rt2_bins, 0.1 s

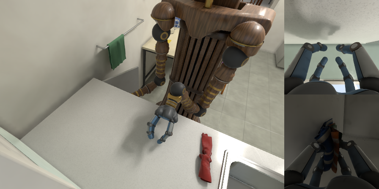R 687 -393 589, 88 -5 -47, 29 -73 62, 12, tips 0 -14 179, 22 2 179, 4 18 179, -17 0 180. L 632 110 996, 86 12 -50, -45 65 -61, 48, tips 0 34 179, 34 0 179, 0 -34 179, -33 0 179. Camera 936 250 1701, -53 -40 -75, -61 79 0

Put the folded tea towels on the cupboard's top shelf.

0 125 127 126 129 131 128 255 128 128 128 128 128 128 128 128 128 128 128 128 128 128 128 128 128 128 193 128 128 128 128 128 128 128 128 128 128 128 128
